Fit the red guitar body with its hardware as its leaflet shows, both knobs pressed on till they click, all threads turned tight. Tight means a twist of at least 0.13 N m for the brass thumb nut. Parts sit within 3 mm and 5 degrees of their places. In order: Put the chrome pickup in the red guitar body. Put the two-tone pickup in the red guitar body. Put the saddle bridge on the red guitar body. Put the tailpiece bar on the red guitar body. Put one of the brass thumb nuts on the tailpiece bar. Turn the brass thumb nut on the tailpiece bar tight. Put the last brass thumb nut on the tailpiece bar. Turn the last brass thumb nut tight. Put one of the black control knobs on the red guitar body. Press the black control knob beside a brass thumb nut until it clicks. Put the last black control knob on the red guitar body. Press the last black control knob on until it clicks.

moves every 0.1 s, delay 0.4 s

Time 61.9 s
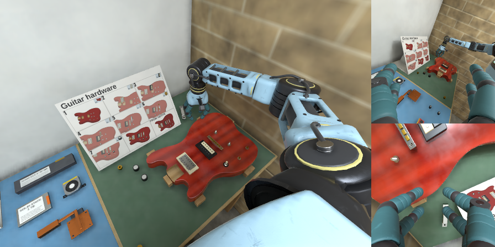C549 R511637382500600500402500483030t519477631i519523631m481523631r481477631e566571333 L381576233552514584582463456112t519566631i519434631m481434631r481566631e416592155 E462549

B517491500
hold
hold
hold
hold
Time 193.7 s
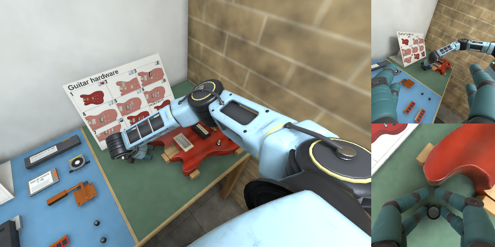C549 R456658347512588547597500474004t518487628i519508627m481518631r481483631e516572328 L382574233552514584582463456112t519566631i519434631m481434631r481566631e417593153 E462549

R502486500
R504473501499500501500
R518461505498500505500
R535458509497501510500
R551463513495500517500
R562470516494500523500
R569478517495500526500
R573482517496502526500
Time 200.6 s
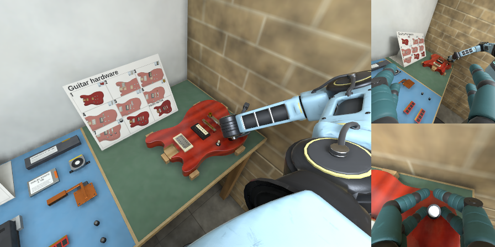C549 R561643374545565562581501441004t519488628i519508627m481518631r481484631e591558317 L381575234552514584582463456112t519566631i519434631m481434631r481566631e416593153 E462549

hold
hold
hold
R501499500498500501500
R501500500496500503500
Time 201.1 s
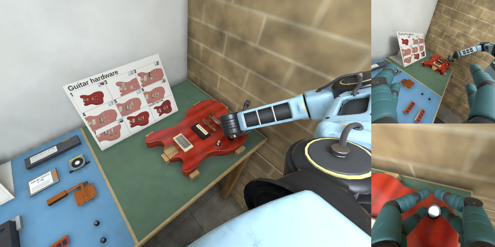C549 R562640374545564562581501441004t519488628i519508627m481518631r481484631e592557316 L381575234552514584582463456112t519566631i519434631m481434631r481566631e416593153 E462549

R501501500495500503500
R501503500496500503500
R501505500
R501507500
R501508499
R501508499
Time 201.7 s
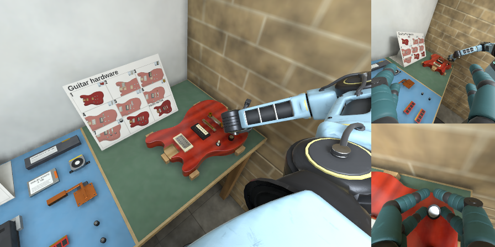C549 R562641374543568559581500441004t518488628i519508627m481518631r481484631e593557316 L381575233552514584582463456112t519566631i519434631m481434631r481566631e416593153 E462549

R501508499
R501507499
hold
R500504499
hold
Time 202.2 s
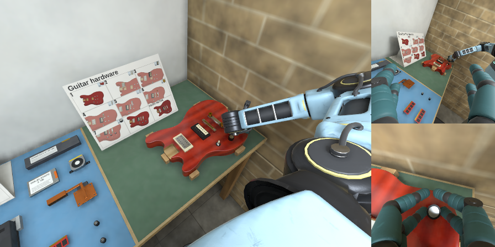C549 R562644374543569559581501441004t518488628i519508627m481518631r481484631e592558316 L381575233552514584582463456112t519566631i519434631m481434631r481566631e416593153 E462549

hold
R501500500
hold
Rt500499500i500502501m500490496r500510496
Rt500494502i500508503m500496499r500503499
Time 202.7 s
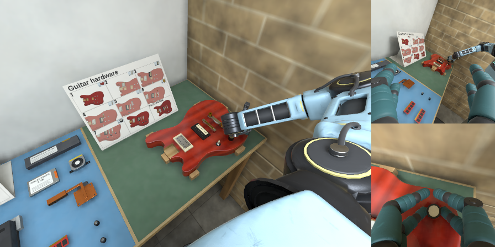C549 R562645374542569558581501441004t518488628i519508627m481518630r481484630e591558317 L381575234552514584582463456112t519566631i519434631m481434631r481566631e416593153 E462549

Rt500490503i500514504m500504500r500495500
Rt500489503i500515504m500506501r500492501
Rm500506500r500491500
Ri500506501r500494500
Rt500499500m500502500r500498500
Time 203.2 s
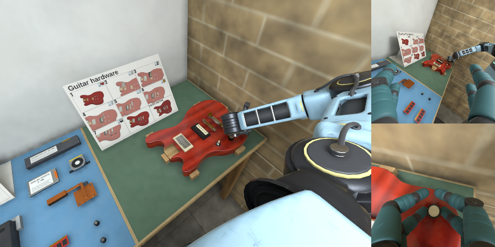C549 R562645374542569559581501441014t518483630i519514629m481519631r481483631e591558317 L381575234552514584582463456112t519566631i519434631m481434631r481566631e416593153 E462549

hold
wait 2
R501494499
R502489499497500502500m500499500
R505487498485500510500
R509488497474500518500
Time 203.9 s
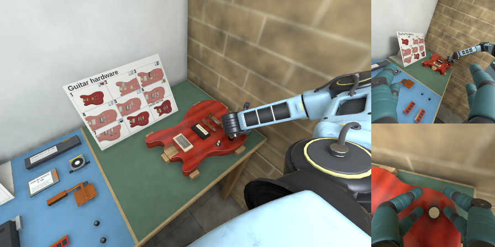C549 R562645374542569559581501441032t518476631i519524631m481525631r481476631e591558317 L381575233552514584582463456112t519566631i519434631m481434631r481566631e416593153 E462549

R514492494476500518500
R518496491485500513500
R515502491
R510506494498500502500
R504508497
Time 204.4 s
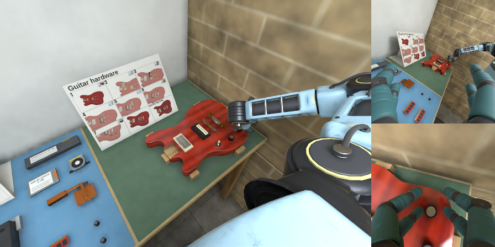C549 R564642373533584543580499441032t518476631i519524631m481524631r481476631e597554311 L381575233552514584582463456112t519566631i519434631m481434631r481566631e416593153 E462549

R502508499
R501508499
R501509499
Rr500499501
Rr500498502
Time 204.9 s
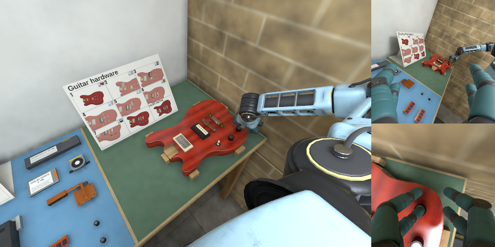C549 R567643371528588538581500441032t518476631i519524631m481524631r481476630e600553308 L381575234552514584582463456112t519566631i519434631m481434631r481566631e416593153 E462549

hold
hold
R501492498500499501500t500488500i500512500m500512500r500484502
R501476496502499504500t500486500i500514500m500514500r500479502
R500460492505497508500r500477501e522490463
R500452486508497511500r500492500e526488450
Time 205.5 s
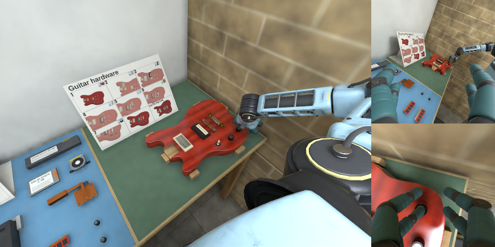C549 R567644372527588539580502440032t518476631i519524631m481524631r481477630e600553308 L381575234552514584582463456112t519566631i519434631m481434631r481566631e416593153 E462549

R499457479507496511500r500501499
R499467478506497509500
R499480485504498506500
R499491493r500502500
hold
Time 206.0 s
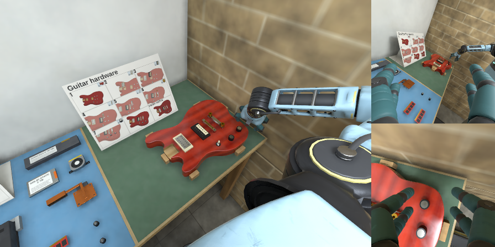C549 R567631368517588545581514444059t518462631i519538631m481538631r481458632e607549294 L381574233552514584582463456112t519566631i519434631m481434631r481566631e416593152 E462549

hold
hold
hold
hold
hold
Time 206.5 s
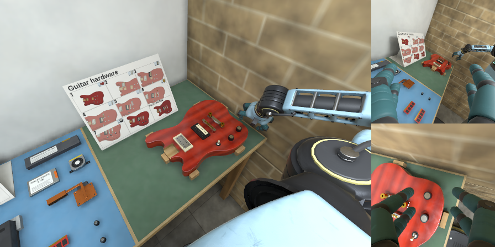C549 R566626364511587549581520446060t518462631i519538631m481538631r481461631e609547287 L381574233552514584582463456112t519566631i519434631m481434631r481566631e416593153 E462549

hold
hold
hold
hold
hold
hold
